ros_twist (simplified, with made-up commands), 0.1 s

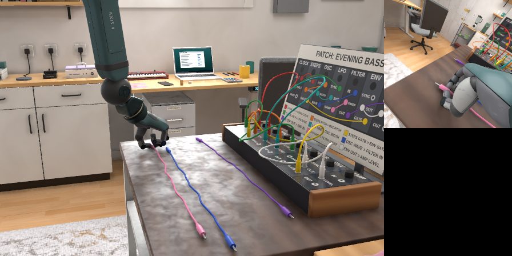R 564 70 818, 6 25 -97, 97 -24 0, 0, tips 18 36 105, 19 56 107, 7 44 66. Camera -10 -821 1188, 61 75 -28, 77 -63 -1

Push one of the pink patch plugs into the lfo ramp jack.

twist: {linear: {x: 0.010, y: -0.024, z: 0.112}, angular: {x: -0.20, y: -0.11, z: 0.25}}
gripper: {position: 0.000}
thumb: {thumb_x: 0.000, thumb_y: 0.000, thumb_z: 0.000}
index: {index_x: 0.000, index_y: 0.000, index_z: 0.000}
middle: {middle_x: 0.000, middle_y: 0.000, middle_z: 0.000}
